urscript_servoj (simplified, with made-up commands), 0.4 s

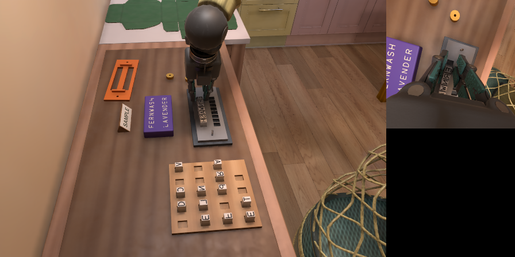R joints 121 15 48 104 -75 -71 -31, 717 -45 60, 9 -33 -94, -97 -26 0, 23. Torso joints 527. Camera 631 606 555, 11 -71 -70, -99 -16 1
servoj([2.1203, 0.2606, 0.8345, 1.8121, -1.3087, -1.2433, -0.5373])
rq_move(202)
set_torso([0.527])

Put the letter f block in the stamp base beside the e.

servoj([2.1310, 0.2637, 0.8368, 1.8155, -1.3007, -1.2478, -0.5420])
